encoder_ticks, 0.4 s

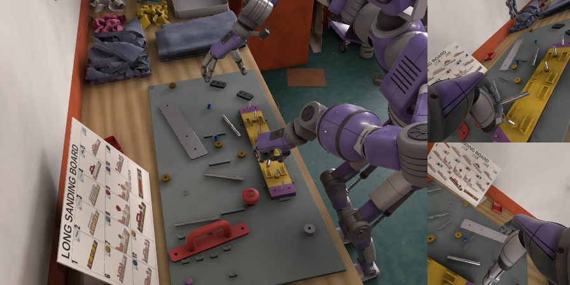R joints 142 56 -105 124 67 -72 73, 505 -169 195, 0 0 -100, 100 0 0, 96, tips 15 -12 123, 21 106 124, 4 106 125, -13 107 122. L joints -41 125 53 135 42 -48 74, 450 119 86, 6 -3 -100, -89 44 -6, 0, tips 18 -36 107, 19 -55 108, 6 -44 63, -10 -42 56. Torso joints 392. Base. Camera 695 852 915, -9 -71 -70, -98 19 -7
3664,2687,848,3462,2814,1224,2875,96,15,-12,123,21,106,124,4,106,125,-13,107,122,1584,3466,2656,3581,2522,1501,2889,0,18,-36,107,19,-55,108,6,-44,63,-10,-42,56,392,0,0,2048

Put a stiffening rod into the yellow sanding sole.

3665,2687,848,3463,2814,1224,2876,96,15,-12,123,21,106,124,4,106,125,-13,107,122,1489,3649,2743,3584,2487,1183,3266,0,18,-40,105,20,-50,106,6,-44,63,-10,-42,56,392,0,0,2048
